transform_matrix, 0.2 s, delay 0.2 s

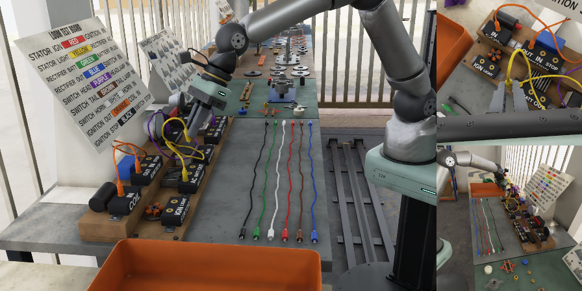R 683 -207 172, 51 -13 -85, -25 -97 -1, 10. Base. Camera 1241 560 527, -59 -71 -39, -75 65 -5
matrix: 0.824 -0.247 0.510 0.683 -0.213 -0.969 -0.125 -0.207 0.525 -0.005 -0.851 0.172; gripper: 0.010
base: 0.000 0.000 0.000

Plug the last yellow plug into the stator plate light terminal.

matrix: 0.722 -0.365 0.588 0.750 -0.283 -0.931 -0.230 -0.172 0.632 -0.001 -0.775 0.126; gripper: 0.000
